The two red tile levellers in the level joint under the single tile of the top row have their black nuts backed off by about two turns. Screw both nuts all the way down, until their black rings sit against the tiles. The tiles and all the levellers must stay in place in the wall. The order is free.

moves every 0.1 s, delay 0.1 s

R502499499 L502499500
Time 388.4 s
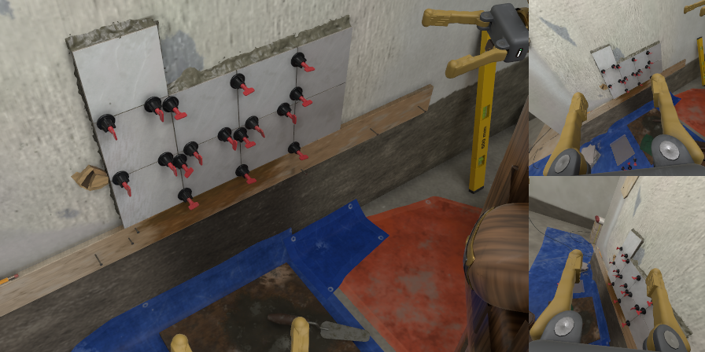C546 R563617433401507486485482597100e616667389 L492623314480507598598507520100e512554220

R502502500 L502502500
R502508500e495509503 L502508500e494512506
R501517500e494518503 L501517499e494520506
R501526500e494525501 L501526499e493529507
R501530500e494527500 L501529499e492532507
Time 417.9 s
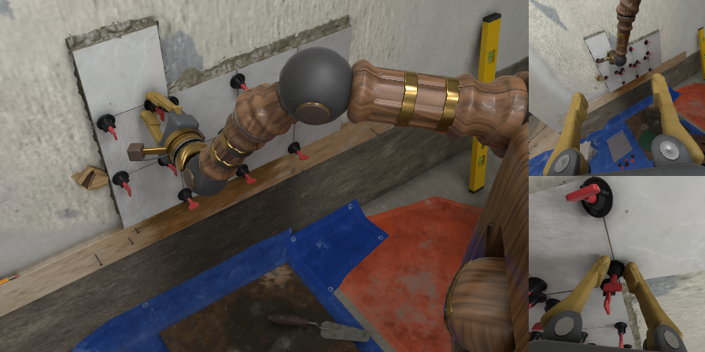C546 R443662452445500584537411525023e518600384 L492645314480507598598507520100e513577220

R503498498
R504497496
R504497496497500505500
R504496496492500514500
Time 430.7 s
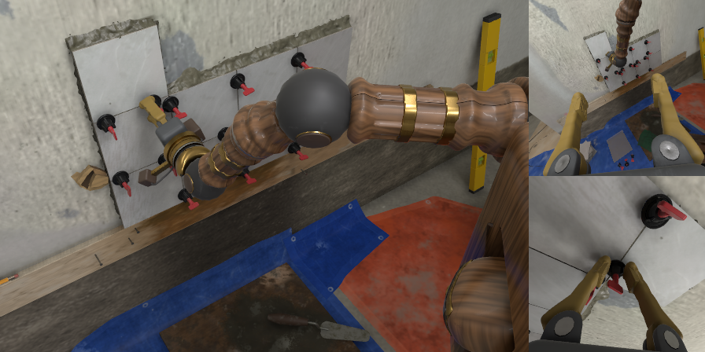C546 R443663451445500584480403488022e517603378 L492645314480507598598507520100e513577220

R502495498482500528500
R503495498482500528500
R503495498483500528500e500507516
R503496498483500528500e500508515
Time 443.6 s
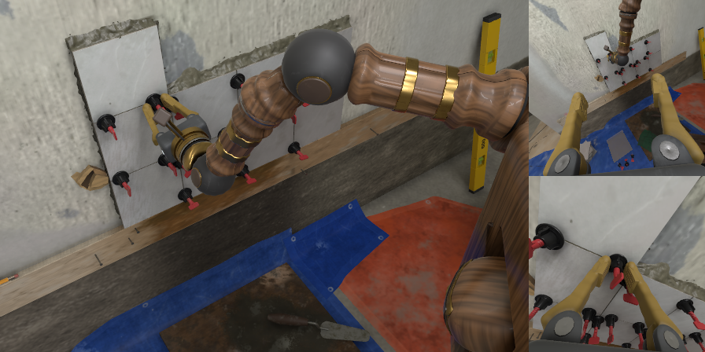C546 R446662453445500584582480554022e519598391 L492645314480507598598507520100e512577220

hold
R502498498500500500510
hold
hold
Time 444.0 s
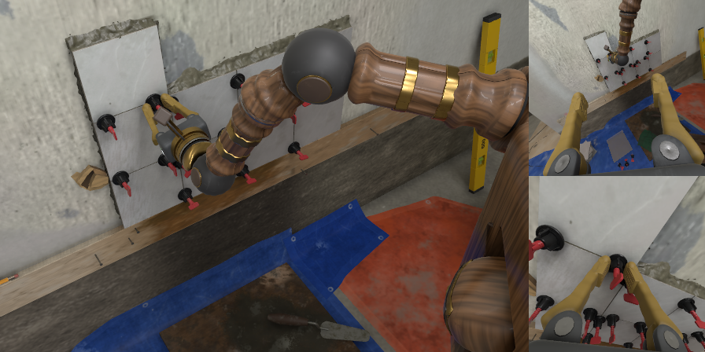C546 R446662453445500584582481554028e519598391 L492645314480507598598507520100e512577220

hold
R502499500503500496500
R501499500508500488500
R500499500513500480500
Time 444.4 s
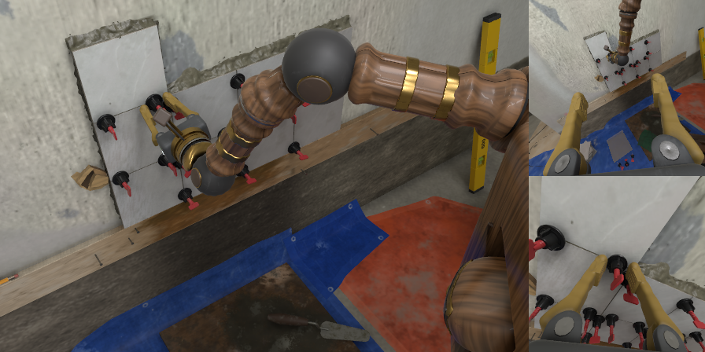C546 R446662453445500584582478554032e519598391 L492645314480507598598507520100e512577220

R499498499516500475500
R499498499517500474500
R500498499516500474500e497515496
R500498499516500474500
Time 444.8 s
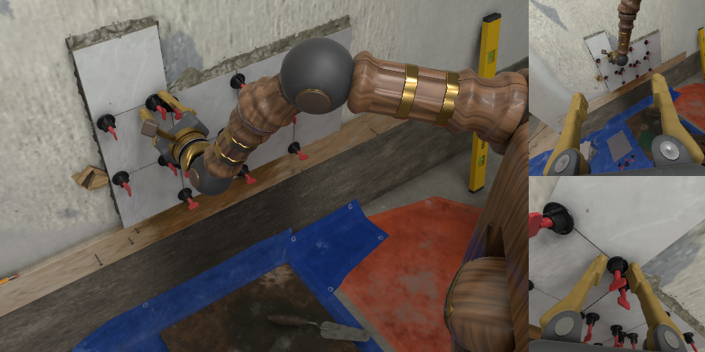C546 R445662453445500584571447546032e518599387 L492645314480507598598507520100e512577220

R500498499516500474500
R500498499516500474500
R499499499517500474500
R500498499517500475500
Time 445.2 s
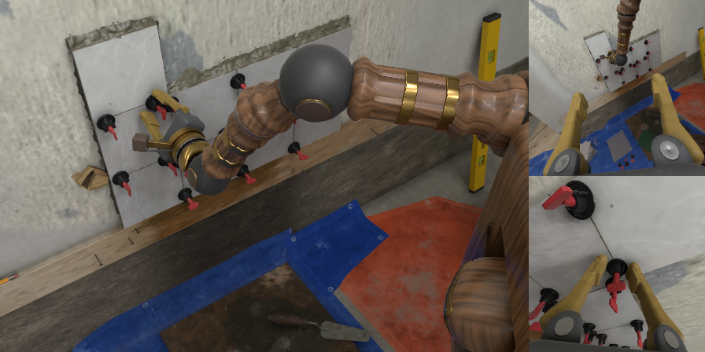C546 R445662452445501584550420533032e518600385 L492645314480507598598507520100e512577220

R499498499517500475500
R500498499513500479500
R501499499508500487500
hold
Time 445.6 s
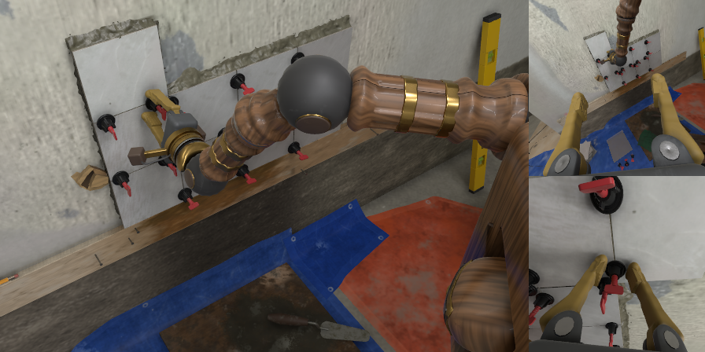C546 R444662452445500584526405517032e517601381 L492645314480507598598507520100e512577220

hold
hold
R502499500500500500478
hold
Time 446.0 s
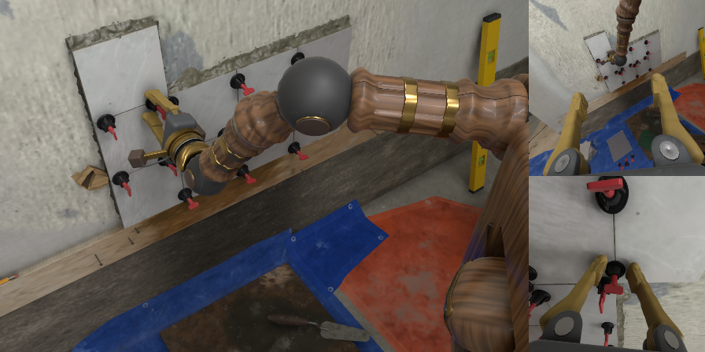C546 R444662452445500584523404515032e517602381 L492645314480507598598507520100e512577220

hold
hold
hold
R504499498e500510507
R505499497499500501500
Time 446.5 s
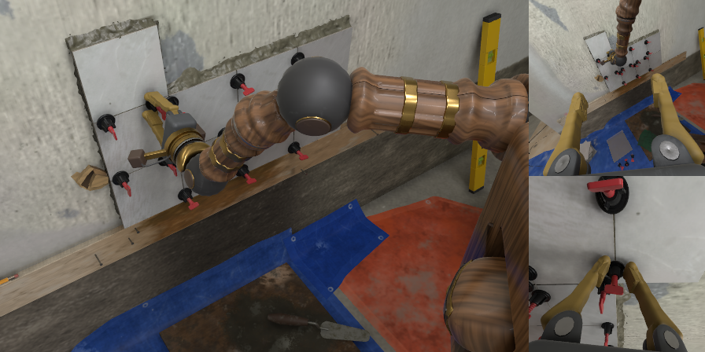C546 R444662452445500584523404515023e517602381 L492645314480507598598507520100e512577220

R505498497495500508500
R504497497490500516500
R504497497486500521500
R505497497485500523500
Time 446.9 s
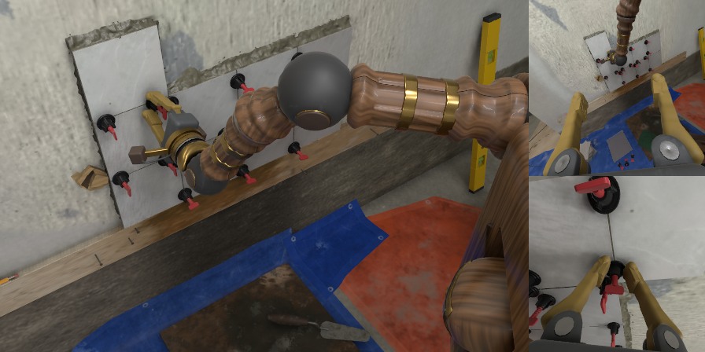C546 R444662452445500583533408522023e517601382 L492645314480507598598507520100e513577220

R505497498485501524500
R505497498485501524500
R505497498484500524500e499509514
R505497498484500524500e501506515
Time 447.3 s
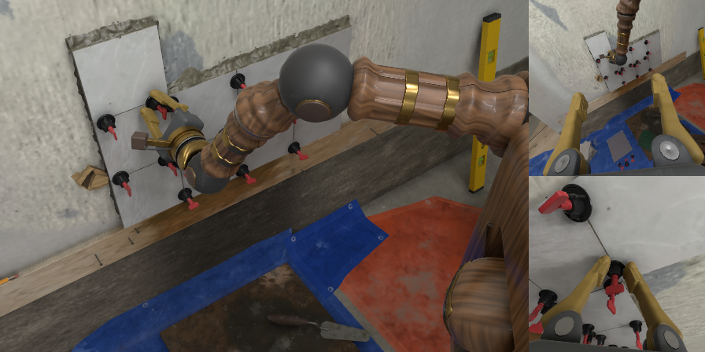C546 R444661452445500584556426537023e518599384 L492645314480507598598507520100e513577220

R505497498484500525500
R505497499485501525500
R505498499485501524500
R505498499485500523500
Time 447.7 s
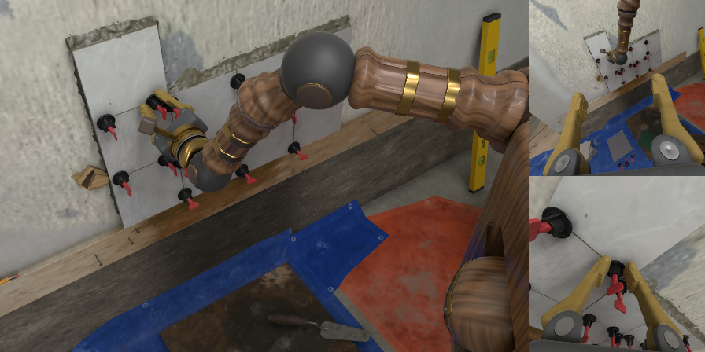C546 R445660453445500584574452548022e519597388 L492645314480507598598507520100e512577220

R504498499489500516500
R504499498494500509500
hold
R503499498
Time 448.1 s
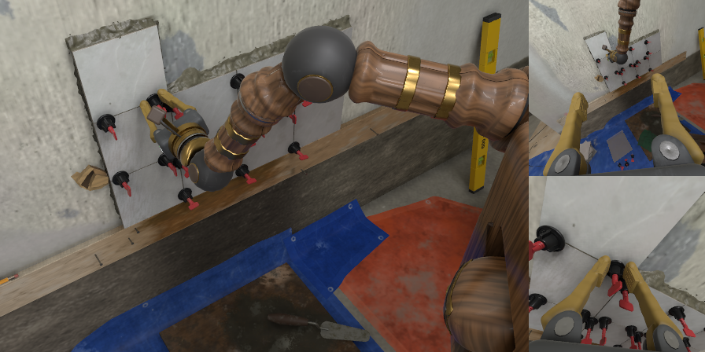C546 R445660453445500584580471553022e519597390 L492645314480507598598507520100e512577220

hold
hold
R503499498500500500510
hold
hold
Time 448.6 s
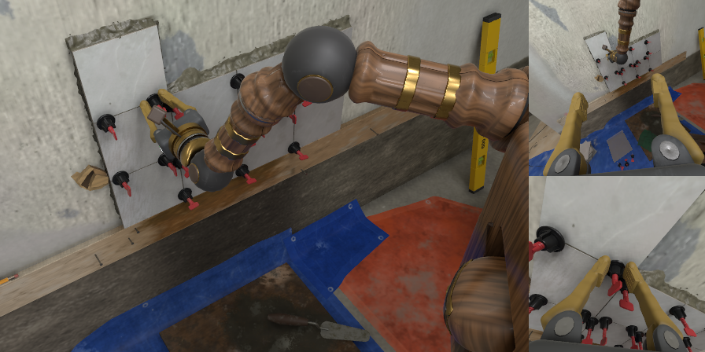C546 R446660453445500584580472553028e519597390 L492645314480507598598507520100e512577220

hold
R502499500503500496500
R502500500508500488500
R502501500512500481500
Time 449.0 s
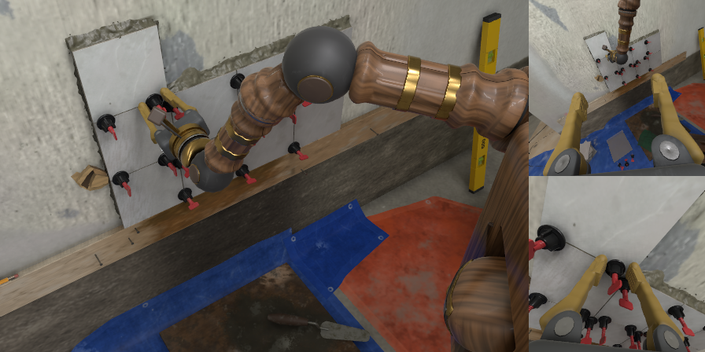C546 R446660453445500584579469552032e519597390 L492645314480507598598507520100e512577220

R502501501515500476500
R502501501516500475500e497517497
R502501501516500475500
R502501501516500475500
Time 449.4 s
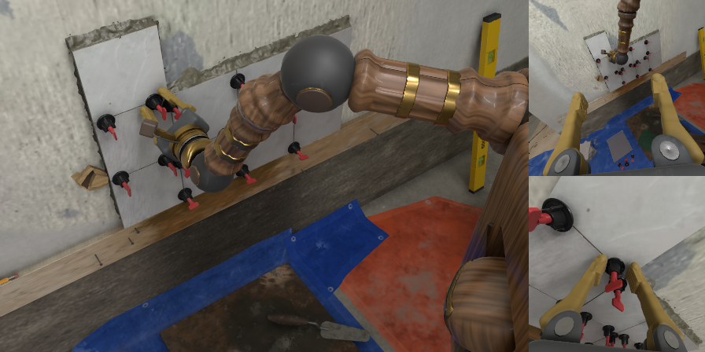C546 R446661453445500584567440544032e518598387 L492645314480507598598507520100e512577220

R502501501516500475500
R502501500516500475500
R503501500516500475500
R502501500515500476500
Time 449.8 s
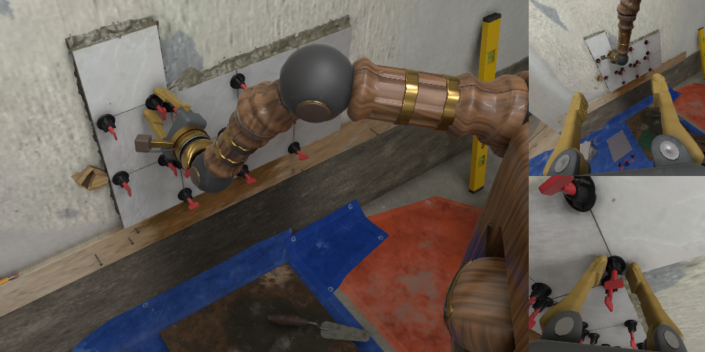C546 R446662454445500584545416530032e518599384 L492645314480507598598507520100e513577220

R502501501516500476500
R502501501513500480500e498517501
R502501500508500487500
R503499500
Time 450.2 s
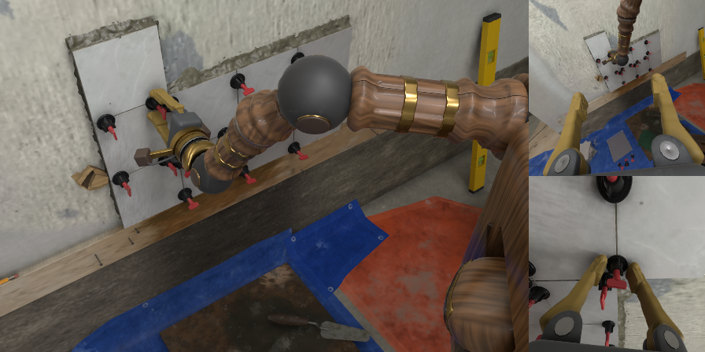C546 R446663454445500584521403514032e517601381 L492645314480507598598507520100e512577220

hold
hold
hold
R502499499500500501478
hold
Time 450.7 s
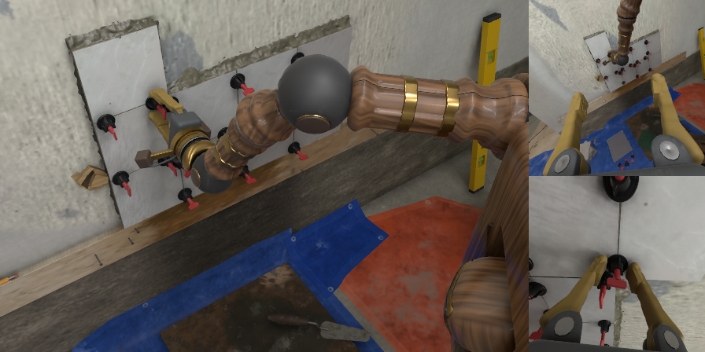C546 R446663454445500584518402512032e517601381 L492645314480507598598507520100e512577220

hold
hold
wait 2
R502498498499500502500
R502498499492500511500
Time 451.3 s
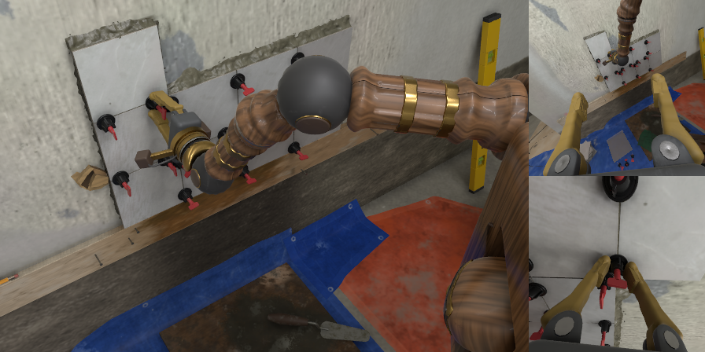C546 R446663454445500584519403512023e517601381 L492645314480507598598507520100e512577220

R502498499485500523500
R502498499480500531500
R502498499478500534500e501508519
R502498500479500533500
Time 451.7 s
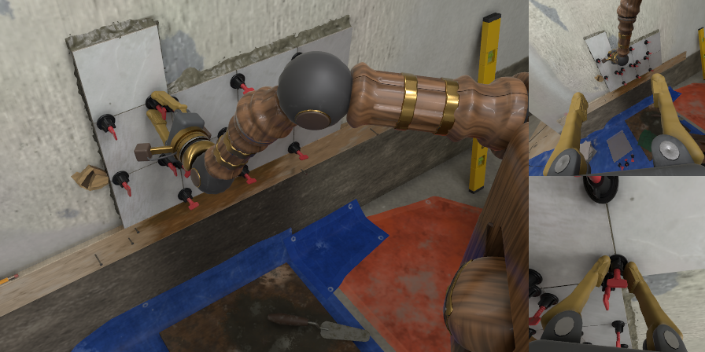C546 R446663454445500584538411525023e517601383 L492645314480507598598507520100e512577220

R502498500481501530500
R502498500487501521500
hold
hold
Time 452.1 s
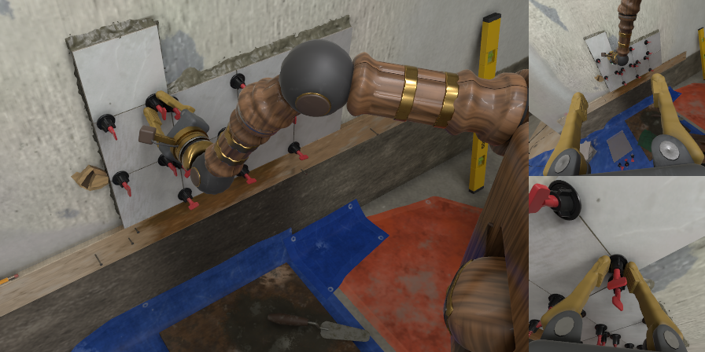C546 R446663454445500584565437543023e518599387 L492645314480507598598507520100e512577220

hold
hold
R501498500512500481500
R501498500525499461500
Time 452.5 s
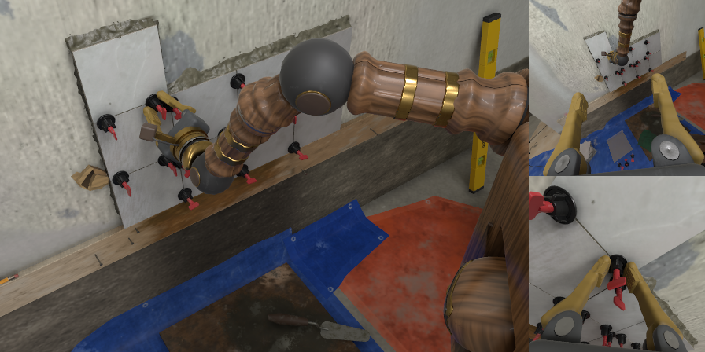C546 R446663454446500584567440544022e518599387 L492645314480507598598507520100e512577220

R502498500534499446500e496517485
R501499500535499445500
R500499499525500460500
R499499498514500479500
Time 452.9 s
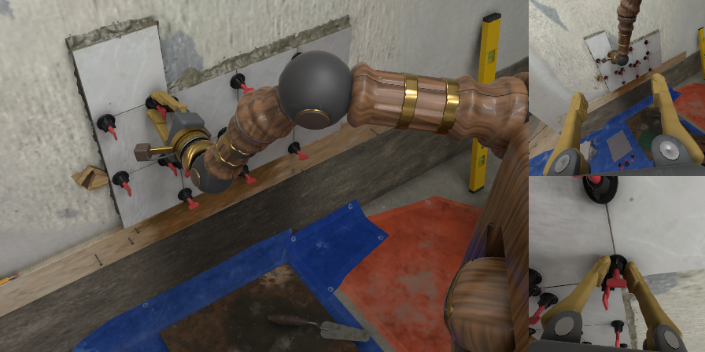C546 R446662454445500584526405517022e517601382 L492645314480507598598507520100e512577220

R499499498
R499499498501500498500
hold
R500499499
